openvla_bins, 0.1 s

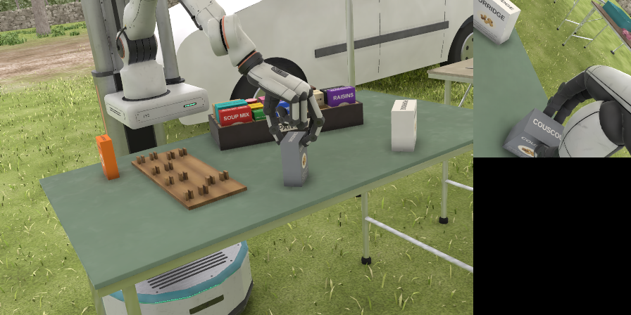R 138 -50 1179, 12 93 35, 93 1 -36, 44, tips 22 34 176, 34 99 178, 9 99 178, -14 57 94, -30 56 85. Base. Camera 491, -12 -93 -34

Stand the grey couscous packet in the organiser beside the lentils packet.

128 128 128 128 128 128 81 128 128 128 128 127 128 128 130 129 128 128 128 128 128 128 128 128 128
